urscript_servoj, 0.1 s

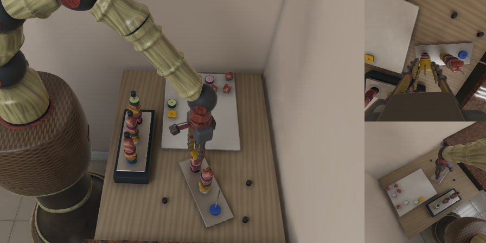R joints 18 23 34 87 0 36 -32, 582 -181 132, 0 0 -100, 23 -97 0, 34. Torso joints 352. Base. Camera 439 -770 1138, 9 58 -81, 99 -13 1
servoj([0.3212, 0.3946, 0.5851, 1.5237, 0.0076, 0.6321, -0.5585])
rq_move(190)
set_torso([0.352])
set_base([0.000, 0.000, 0.0000])

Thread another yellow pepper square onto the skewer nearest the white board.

servoj([0.3219, 0.4189, 0.5978, 1.5149, 0.0079, 0.6050, -0.5595])
rq_move(169)
